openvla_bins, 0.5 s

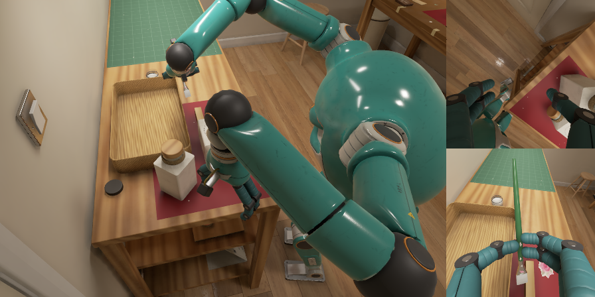R -144 -257 997, -13 -7 99, 94 -31 10, 2, tips 0 -11 130, 12 8 131, -12 8 130. L 9 105 617, 0 68 74, -80 -44 40, 85, tips 0 52 145, 12 -50 146, -12 -51 147. Base. Camera 1542, 0 -68 -74

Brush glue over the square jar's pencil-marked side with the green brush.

185 180 83 116 147 143 1 128 128 128 128 128 128 128 128 128 128 128 128 128 128 128 172 128 128 128 128 128 128 128 128 128 128 128 128
